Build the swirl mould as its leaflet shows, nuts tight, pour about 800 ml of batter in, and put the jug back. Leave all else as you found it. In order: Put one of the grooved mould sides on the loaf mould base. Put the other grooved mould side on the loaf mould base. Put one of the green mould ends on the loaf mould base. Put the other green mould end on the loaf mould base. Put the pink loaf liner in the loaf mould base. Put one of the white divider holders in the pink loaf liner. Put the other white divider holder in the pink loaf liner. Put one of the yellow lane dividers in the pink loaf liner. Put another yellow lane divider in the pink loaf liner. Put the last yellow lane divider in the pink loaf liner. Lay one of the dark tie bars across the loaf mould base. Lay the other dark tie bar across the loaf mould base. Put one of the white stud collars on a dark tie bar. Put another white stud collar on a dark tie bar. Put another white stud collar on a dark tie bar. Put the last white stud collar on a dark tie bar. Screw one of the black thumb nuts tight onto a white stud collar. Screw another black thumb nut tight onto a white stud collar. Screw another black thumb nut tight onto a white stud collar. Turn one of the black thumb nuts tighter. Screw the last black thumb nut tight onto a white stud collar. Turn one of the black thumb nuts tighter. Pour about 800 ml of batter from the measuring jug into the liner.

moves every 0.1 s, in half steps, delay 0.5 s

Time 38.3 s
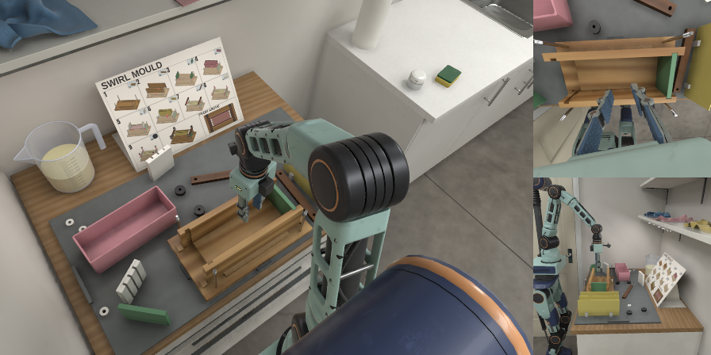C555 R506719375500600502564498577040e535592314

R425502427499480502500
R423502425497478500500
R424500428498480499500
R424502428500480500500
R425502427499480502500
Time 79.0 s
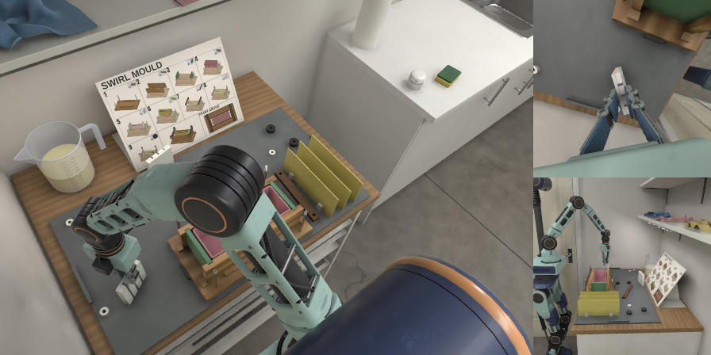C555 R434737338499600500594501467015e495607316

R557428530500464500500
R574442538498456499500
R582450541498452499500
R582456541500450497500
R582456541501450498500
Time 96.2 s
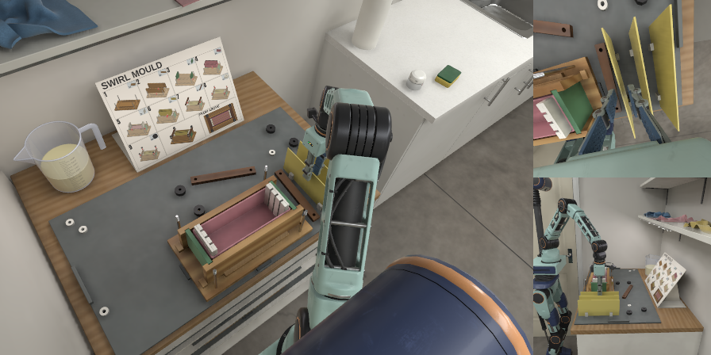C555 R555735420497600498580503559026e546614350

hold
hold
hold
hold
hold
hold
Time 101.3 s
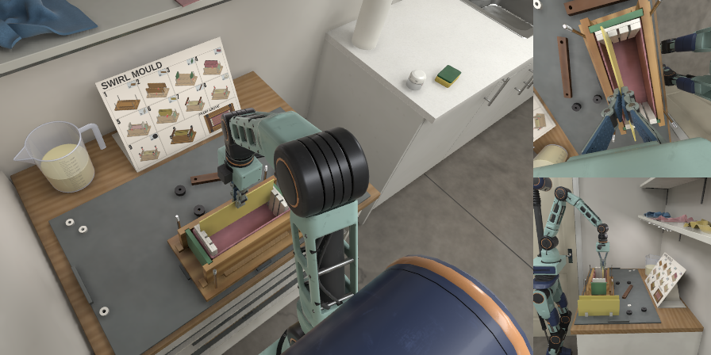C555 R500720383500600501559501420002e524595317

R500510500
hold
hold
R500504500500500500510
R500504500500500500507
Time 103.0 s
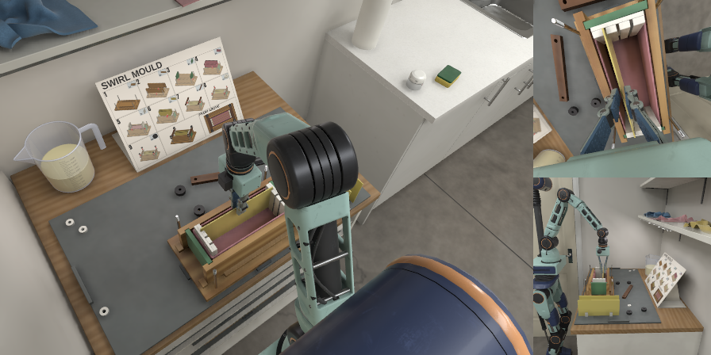C555 R500724383499600501559501420013e523596320

R592506564500444500500
R592506564502444501500
R593506566502442501500
R593508566502442501500e542526554
R589506564500444500500e546530552
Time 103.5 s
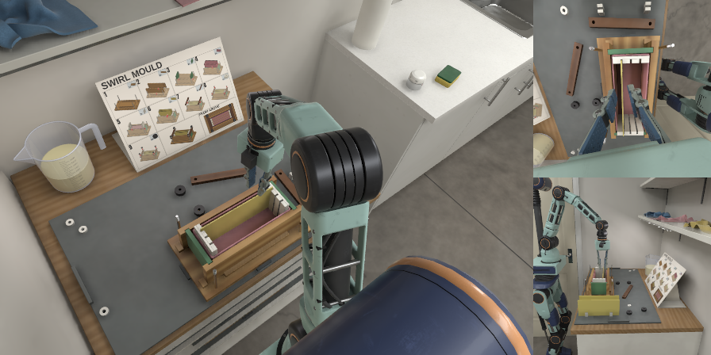C555 R514712393499600501580501440026e529595319

R592506564502444501500
R591506565502442501500
R591506565502444501500
R591510565503444500500
R587518560503446500500
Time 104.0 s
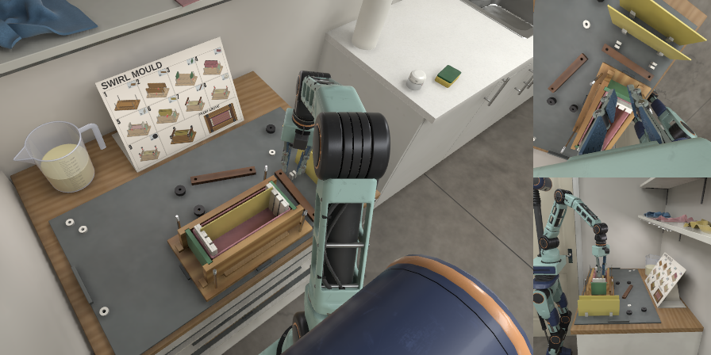C555 R539713410497600500599503488026e538601333

R565534546502460501500
R543550532502474501500
R519550514501486498500
R505538504
R500520500
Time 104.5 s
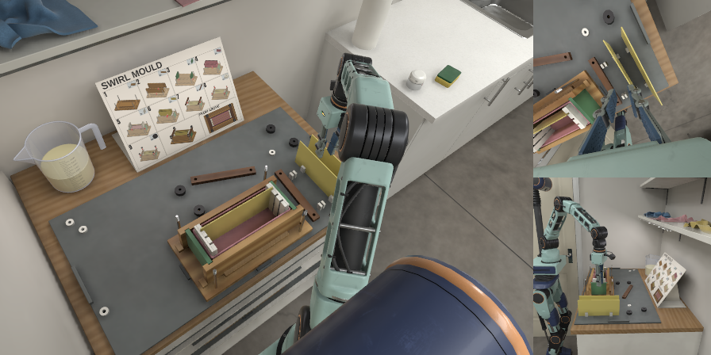C555 R564715427497600498592503540026e552613348

hold
hold
hold
R498512499502500501500
R500524500
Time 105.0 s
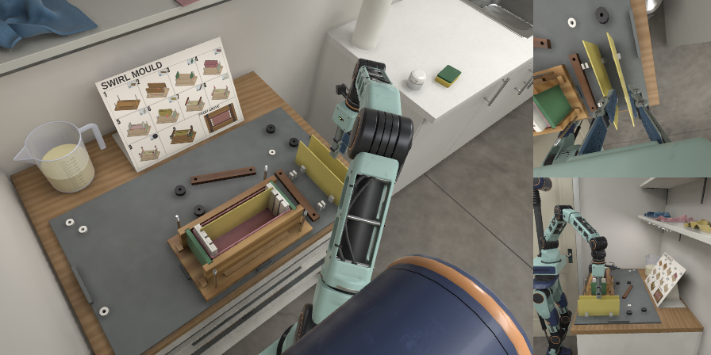C555 R575726435497600498580504559026e559624357

R500532500
R500536500
R500532500
R500522500
R500510500
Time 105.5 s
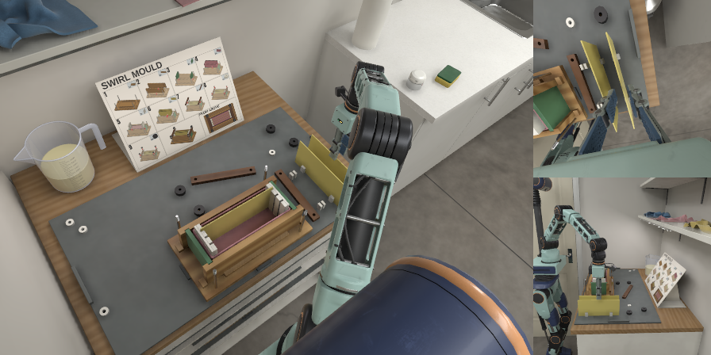C555 R575727434497600499580503559026e559624357

R500504500
hold
R500500500500500500474
hold
hold
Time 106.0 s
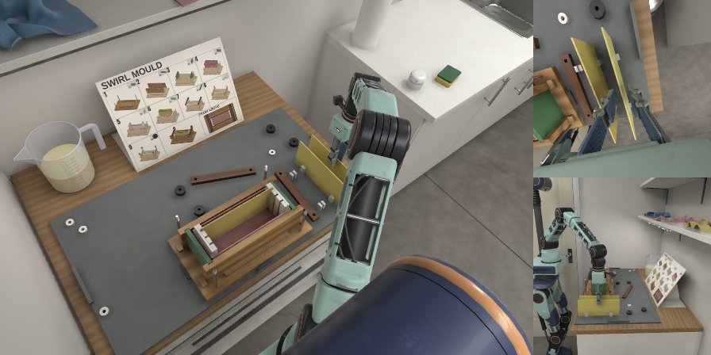C555 R575735435497600499580503559026e559627359

hold
hold
hold
hold
hold
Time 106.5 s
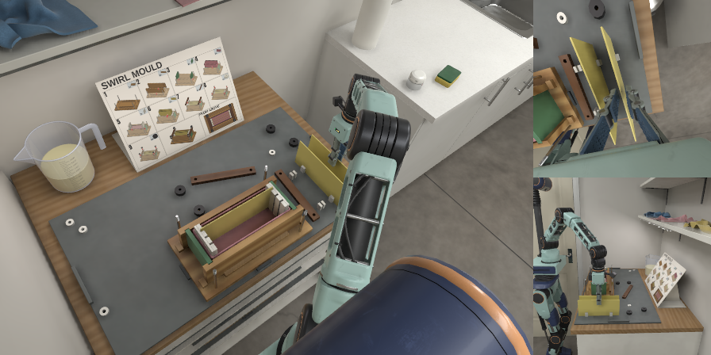C555 R575736435497600499580503559010e559627359

R500482500
R500462500
R500434500
R500414497
R493400492500504500500
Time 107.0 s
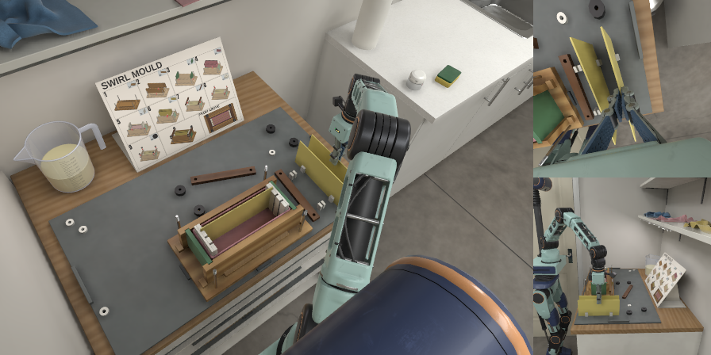C555 R575736435497600499580503559002e559627359

R482400484500512500500
R467408471500522500500
R453422455497530500500
R440442443498540499500
R431460436498546499500
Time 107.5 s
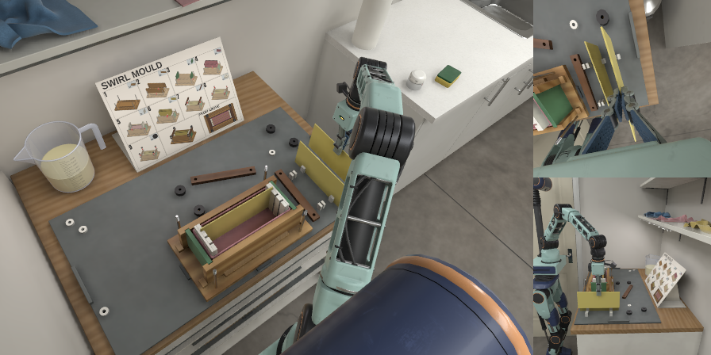C555 R575720434497600499581503559002e558622355

R424474431497550500500
R425484429497552500500
R425488429498552499500
R424488428498550499500
R421486429497552500500
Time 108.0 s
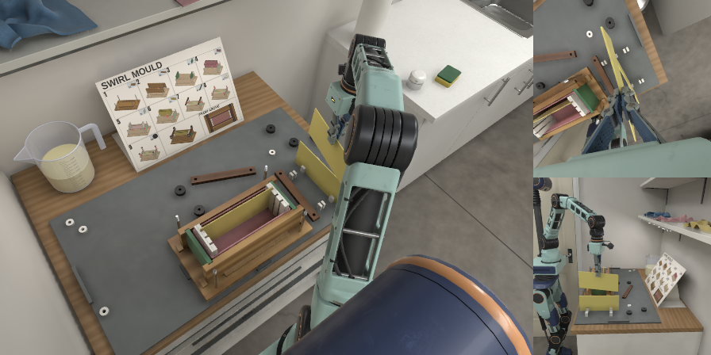C555 R563700423497600501594502535002e551607342

R424486428497552500500
R424488431497550500500
R423488430497552500500
R423488430498552499500
R422488427498552499500
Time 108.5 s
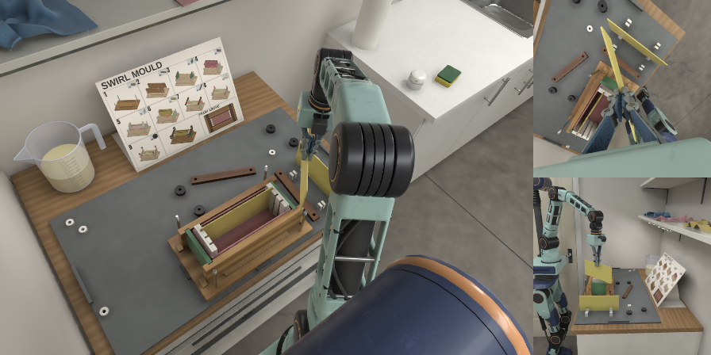C555 R542696404498600501599502487002e540596323

R427494431498550499500
R432506437499548502500
R451530456499534502500
R472548474499520502500
R487548490
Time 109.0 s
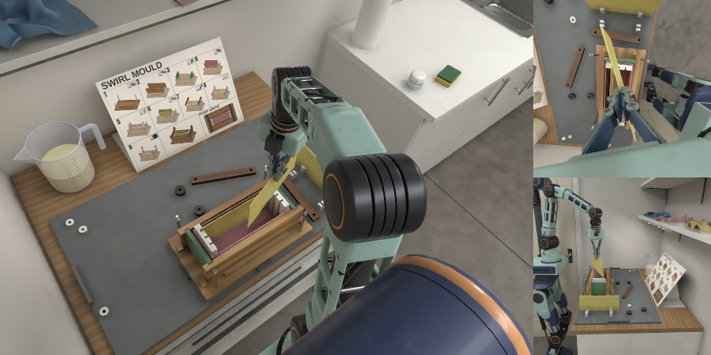C555 R521692385500600502582501442002e537590306

R497536498
R500518500500500500500
hold
R500500500
hold
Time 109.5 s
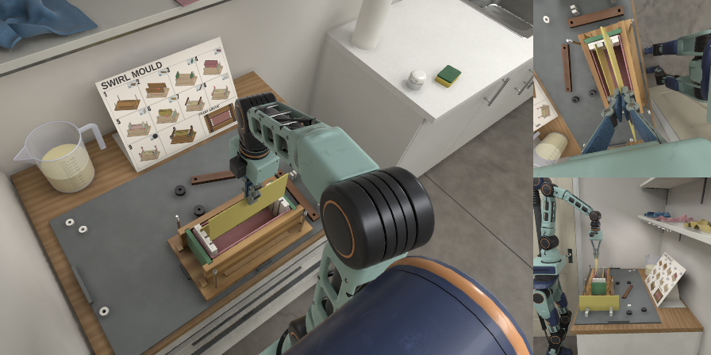C555 R507699373500600501560501420002e536589299

hold
R500502503
R499506504498500499500
R499510504
R500514503
R500520500
R500528500
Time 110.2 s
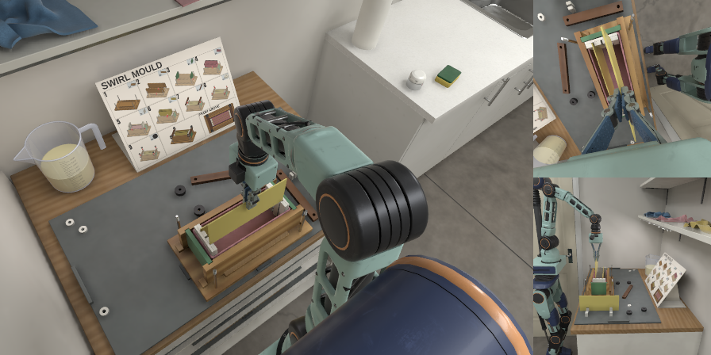C555 R507703373500600501560501420002e535590301

R500540500
R500548500
R500552500
R500550500
R500546500
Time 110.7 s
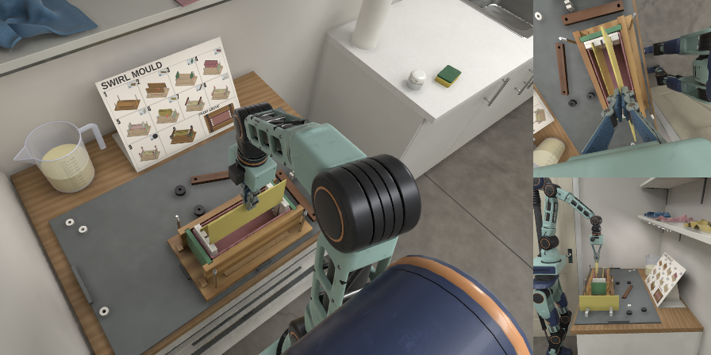C555 R507706374500600500560500420002e534590304

R500542500
R502532501
R502522501
R500518500
R500516500
